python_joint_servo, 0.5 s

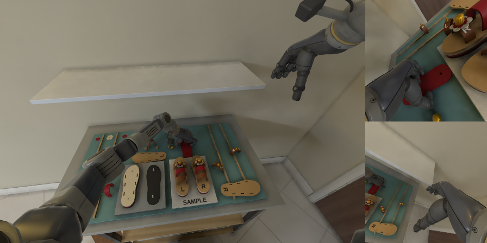R joints 47 99 -36 90 72 -115 34, 483 -257 480, 0 0 -100, 100 0 0, 96, tips 15 -12 123, 21 106 124, 4 106 125, -13 107 122, -28 104 102. L joints 7 60 -63 34 86 -60 -66, 612 11 13, 0 0 -100, -23 97 0, 32, tips 16 -14 109, 16 -79 108, 6 -44 68, -10 -41 60, -21 -40 55. Torso joints 602. Base. Camera 117 3 669, 73 4 -68, 5 -100 0
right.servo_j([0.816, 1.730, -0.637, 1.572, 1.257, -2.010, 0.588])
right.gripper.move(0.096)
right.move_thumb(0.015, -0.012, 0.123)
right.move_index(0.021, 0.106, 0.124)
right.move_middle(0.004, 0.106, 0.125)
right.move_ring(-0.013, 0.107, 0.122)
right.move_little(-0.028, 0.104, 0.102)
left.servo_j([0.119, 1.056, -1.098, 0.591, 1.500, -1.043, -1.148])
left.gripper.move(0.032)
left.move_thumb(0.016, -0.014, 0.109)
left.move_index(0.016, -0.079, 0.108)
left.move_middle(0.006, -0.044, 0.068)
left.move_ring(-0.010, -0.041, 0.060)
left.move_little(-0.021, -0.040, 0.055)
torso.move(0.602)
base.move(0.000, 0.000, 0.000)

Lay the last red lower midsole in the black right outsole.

right.servo_j([0.817, 1.730, -0.636, 1.573, 1.257, -2.010, 0.589])
left.servo_j([0.135, 1.064, -1.102, 0.635, 1.486, -1.059, -1.110])
left.gripper.move(0.017)
left.move_thumb(0.016, -0.024, 0.108)
left.move_index(0.017, -0.069, 0.105)
left.move_middle(0.006, -0.044, 0.065)
left.move_ring(-0.010, -0.043, 0.057)
left.move_little(-0.022, -0.041, 0.052)
